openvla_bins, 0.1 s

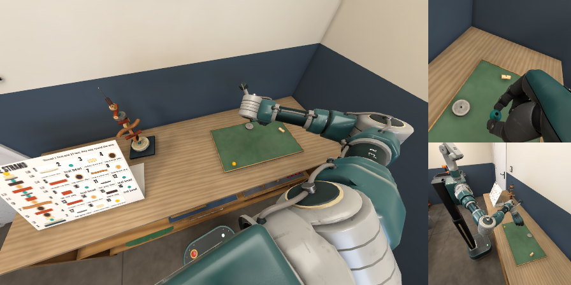R 198 -113 696, -11 24 96, 95 -26 17, 5, tips 16 32 125, 15 61 126, 7 43 70, -10 41 62, -21 40 57. Base. Head -28 55. Camera 688, 0 -57 -82

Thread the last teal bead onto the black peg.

111 125 121 128 120 116 0 128 128 128 128 128 128 128 128 128 128 128 128 128 128 128 128 128 128 128 128
